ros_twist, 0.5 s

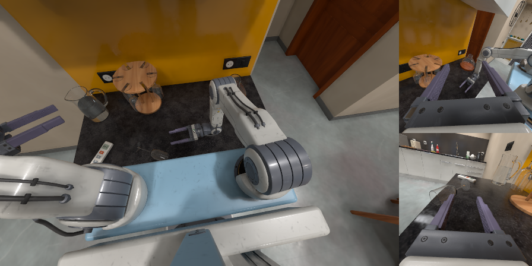R 590 83 869, -5 99 -11, 100 6 7, 55. L 492 324 1293, 60 -79 -16, -72 -61 32, 80. Camera 222 -10 1611, 45 -7 -89, -16 -99 0

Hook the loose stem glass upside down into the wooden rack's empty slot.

right_twist: {linear: {x: 0.002, y: 0.024, z: 0.023}, angular: {x: -0.18, y: -0.43, z: 0.53}}
right_gripper: {position: 0.055}
left_twist: {linear: {x: 0.000, y: 0.000, z: 0.000}, angular: {x: 0.00, y: 0.00, z: 0.00}}
left_gripper: {position: 0.080}
